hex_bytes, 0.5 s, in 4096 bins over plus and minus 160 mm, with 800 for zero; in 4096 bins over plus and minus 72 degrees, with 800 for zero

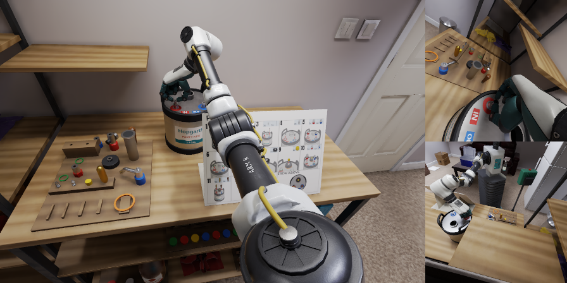R -109 393 661, -2 100 0, -100 -2 3, 2, tips 18 34 106, 19 58 108, 7 44 69, -10 41 61, -21 40 55. Base. Head -56 38. Camera 609, 5 65 75, 100 -7 0

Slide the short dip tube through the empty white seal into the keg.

7FF7FA886800800800FFF800800800800800800800800800800800800800800800800800800800800
